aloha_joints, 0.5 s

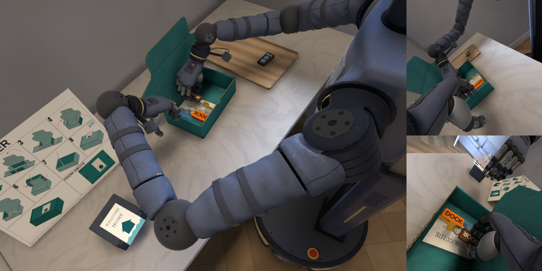R joints 53 20 -58 82 69 -66 -35, 561 9 73, 9 0 -100, 16 99 2, 25, tips 15 27 124, 21 67 125, 4 67 125, -13 65 121, -27 63 109. L joints 60 48 -52 89 104 -88 -65, 511 214 169, 0 -1 -100, 17 99 -1, 54, tips 15 -12 125, 21 -81 125, 4 -81 126, -12 -81 121, -28 -84 110. Torso joints 686. Base. Camera 115 508 811, 36 -40 -84, -86 -50 -13
[1.041, 0.839, -0.911, 1.553, 1.812, -1.530, -1.127, 0.56, 0.015, -0.012, 0.125, 0.021, -0.081, 0.125, 0.004, -0.081, 0.126, -0.012, -0.081, 0.121, -0.028, -0.084, 0.110, 0.923, 0.343, -1.011, 1.439, 1.210, -1.144, -0.614, 0.26, 0.015, 0.027, 0.124, 0.021, 0.067, 0.125, 0.004, 0.067, 0.125, -0.013, 0.065, 0.121, -0.027, 0.063, 0.109, 0.686, 0.000, 0.000, 0.000]

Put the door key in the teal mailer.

[1.041, 0.839, -0.911, 1.552, 1.812, -1.530, -1.127, 0.56, 0.015, -0.013, 0.125, 0.021, -0.080, 0.125, 0.004, -0.081, 0.126, -0.012, -0.081, 0.121, -0.028, -0.083, 0.110, 0.872, 0.324, -1.027, 1.374, 1.191, -1.078, -0.676, 0.10, 0.014, 0.045, 0.119, 0.021, 0.056, 0.122, 0.004, 0.060, 0.123, -0.012, 0.062, 0.121, -0.027, 0.063, 0.109, 0.686, 0.000, 0.000, 0.000]
